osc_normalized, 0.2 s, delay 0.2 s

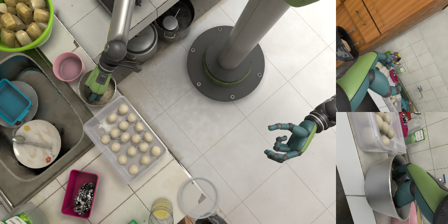R 714 -290 22, 30 -38 -87, 89 45 11, 49, tips 14 15 125, 24 79 125, 6 79 125, -10 40 66, -21 39 59. L 485 283 291, 60 -79 10, -80 -59 11, 54, tips 15 -12 124, 24 -81 125, 6 -81 125, -10 -40 67, -21 -39 59. Camera 689 67 1045, -9 -8 -99, -66 75 0

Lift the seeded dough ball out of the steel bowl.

[0.000, 0.000, 0.000, 0.000, 0.000, 0.000, 0.24, 0.000, 0.000, 0.000, 0.000, -0.007, 0.000, 0.000, 0.000, 0.000, 0.000, 0.000, 0.000, 0.000, 0.000, 0.000, 0.000, 0.000, 0.000, 0.000, 0.000, 0.000, -0.13, 0.000, 0.000, 0.000, 0.000, 0.000, 0.000, 0.000, 0.000, 0.000, 0.000, 0.000, 0.000, 0.000, 0.000, 0.000]
